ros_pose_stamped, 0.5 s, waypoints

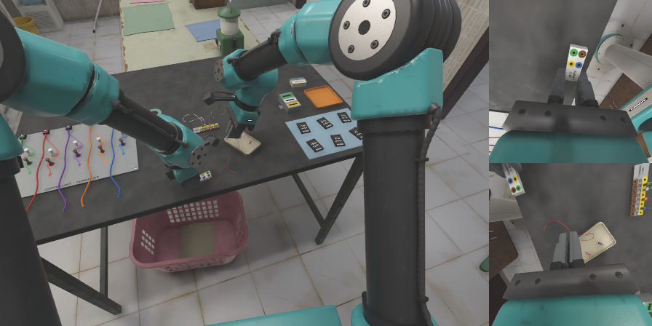R 612 -59 97, -6 37 -93, 99 17 0, 4. L 497 71 38, 4 -17 -98, -96 -28 1, 19. Camera 46 -11 637, 63 -9 -77, -14 -99 0
right_pose: {position: {x: 0.6117, y: -0.0592, z: 0.0966}, orientation: {x: -0.633, y: -0.751, z: -0.122, w: 0.146}}
right_gripper: {position: 0.0036}
left_pose: {position: {x: 0.4974, y: 0.0711, z: 0.0383}, orientation: {x: 0.796, y: -0.599, z: 0.068, w: 0.058}}
left_gripper: {position: 0.0193}

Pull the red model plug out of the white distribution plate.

right_pose: {position: {x: 0.6562, y: -0.0954, z: 0.0592}, orientation: {x: -0.639, y: -0.765, z: -0.053, w: 0.063}}
right_gripper: {position: 0.0004}
left_pose: {position: {x: 0.4977, y: 0.0718, z: 0.0169}, orientation: {x: 0.811, y: -0.585, z: 0.005, w: 0.001}}
left_gripper: {position: 0.0003}
